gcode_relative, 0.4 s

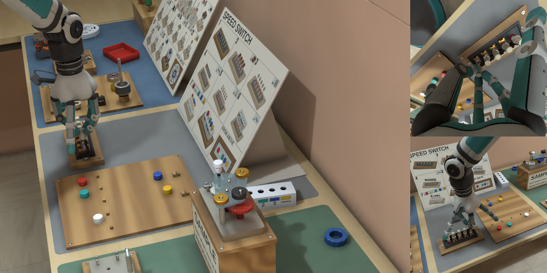R 506 384 884, 0 -1 -100, 100 -9 0, 9, tips 0 -11 147, 106 -35 135, 8 10 147, -8 11 146, -102 -34 138. Camera 335 -1027 1642, 28 82 -50, 93 -35 -6

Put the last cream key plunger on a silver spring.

G91 G1 X-0.6 Y0.9 Z-1.3 A0.4 B0.1 C0.0 S0.0
